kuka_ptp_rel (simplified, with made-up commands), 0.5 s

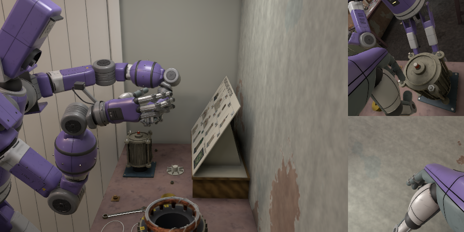R joints 60 -3 15 136 8 -70 79, 545 -237 489, 83 53 18, 52 -85 10, 96, tips 15 -12 123, 21 106 124, 4 106 125, -13 107 122. L joints 121 30 -106 47 131 -107 -127, 540 230 207, 4 0 -100, 81 58 3, 13, tips 18 -27 107, 17 -66 108, 7 -43 72, -10 -40 64. Torso joints 449. Base. Camera 525 -1099 747, 7 93 -35, 100 -8 0

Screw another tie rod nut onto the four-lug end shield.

R: PTP_REL {A1 -0.15, A2 -0.02, A3 0.01, A4 0.00, A5 0.03, A6 0.09, A7 -0.02}
L: PTP_REL {A1 3.18, A2 11.28, A3 0.48, A4 21.61, A5 3.60, A6 31.74, A7 40.21}
L: GRIP(12.5)
